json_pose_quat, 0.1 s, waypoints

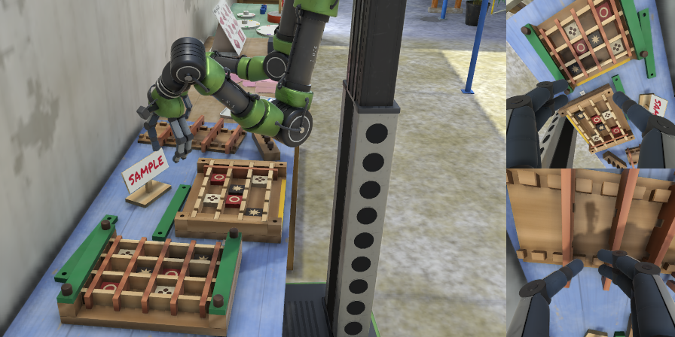R 496 -405 100, -1 1 -100, -100 8 1, 19, tips 0 -18 145, 12 17 146, -12 17 146. L 440 390 351, 3 2 -100, 76 -64 1, 59, tips 0 39 146, 12 -38 147, -12 -38 147. Base. Camera 287 1548 914, -3 -88 -47, -100 3 1
{"right": {"position": [0.496, -0.405, 0.100], "rotation": [0.001, 0.679, -0.734, -0.007], "gripper": 0.019, "thumb": [0.000, -0.018, 0.145], "index": [0.012, 0.017, 0.146], "middle": [-0.012, 0.017, 0.146]}, "left": {"position": [0.440, 0.390, 0.351], "rotation": [0.002, -0.907, -0.421, -0.017], "gripper": 0.059, "thumb": [0.000, 0.039, 0.146], "index": [0.012, -0.038, 0.147], "middle": [-0.012, -0.038, 0.147]}, "base": [0.000, 0.000, 0.000]}

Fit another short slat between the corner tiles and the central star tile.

{"right": {"position": [0.527, -0.448, 0.077], "rotation": [0.000, 0.603, -0.797, 0.000], "gripper": 0.018, "middle": [-0.012, 0.018, 0.146]}, "left": {"rotation": [0.004, -0.907, -0.421, -0.018], "gripper": 0.060, "index": [0.012, -0.039, 0.147], "middle": [-0.012, -0.039, 0.147]}, "base": [-0.001, 0.000, 0.000]}
